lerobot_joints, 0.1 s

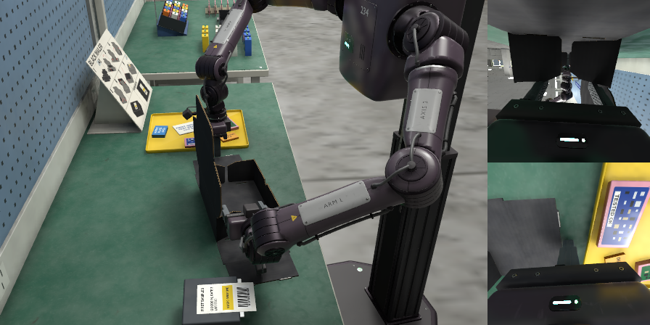R joints 85 48 -122 93 -54 -5 -47, 446 -273 12, 0 1 -100, 2 -100 -1, 0. L joints 34 46 -56 68 -59 49 2, 456 133 81, -1 -97 -22, 100 -2 3, 80. Torso joints 794. Base. Camera 674 1089 806, -19 -83 -52, -97 23 -1
{"right_j1.pos": 84.9, "right_j2.pos": 48.1, "right_j3.pos": -122.4, "right_j4.pos": 93.3, "right_j5.pos": -53.8, "right_j6.pos": -5.1, "right_j7.pos": -46.6, "right_grip.pos": 0, "left_j1.pos": 33.5, "left_j2.pos": 45.9, "left_j3.pos": -56.2, "left_j4.pos": 67.9, "left_j5.pos": -59.0, "left_j6.pos": 49.3, "left_j7.pos": 2.1, "left_grip.pos": 73, "t1.pos": 794.1, "forward.pos": 0.0, "left.pos": 0.0, "turn_left.pos": 0.0}

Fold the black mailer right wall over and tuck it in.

{"right_j1.pos": 84.6, "right_j2.pos": 47.4, "right_j3.pos": -122.1, "right_j4.pos": 93.2, "right_j5.pos": -53.9, "right_j6.pos": -5.4, "right_j7.pos": -46.0, "right_grip.pos": 0, "left_j1.pos": 33.9, "left_j2.pos": 45.4, "left_j3.pos": -57.2, "left_j4.pos": 66.7, "left_j5.pos": -59.6, "left_j6.pos": 48.5, "left_j7.pos": 2.7, "left_grip.pos": 73, "t1.pos": 793.4, "forward.pos": 0.0, "left.pos": 0.0, "turn_left.pos": 0.0}
